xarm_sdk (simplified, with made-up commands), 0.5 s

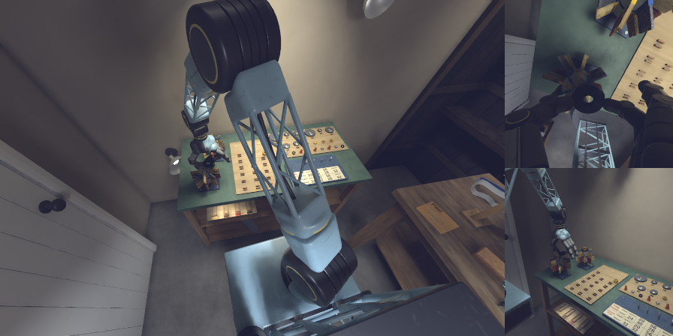R 647 245 191, 1 1 -100, 22 -97 0, 47, tips 0 -37 160, 30 94 176, 0 33 161, -30 98 175. Camera 13 184 904, 60 -16 -79, -26 -97 0
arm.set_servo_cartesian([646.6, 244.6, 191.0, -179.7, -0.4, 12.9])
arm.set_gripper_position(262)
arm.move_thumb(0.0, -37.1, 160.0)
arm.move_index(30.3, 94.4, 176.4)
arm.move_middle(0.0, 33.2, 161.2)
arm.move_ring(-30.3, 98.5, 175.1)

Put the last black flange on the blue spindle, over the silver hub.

arm.set_servo_cartesian([621.8, 265.6, 185.5, -179.7, -0.2, 17.7])
arm.set_gripper_position(179)
arm.move_thumb(0.0, -29.6, 157.0)
arm.move_index(30.3, 94.9, 176.2)
arm.move_middle(0.0, 20.8, 156.7)
arm.move_ring(-30.3, 97.3, 175.7)
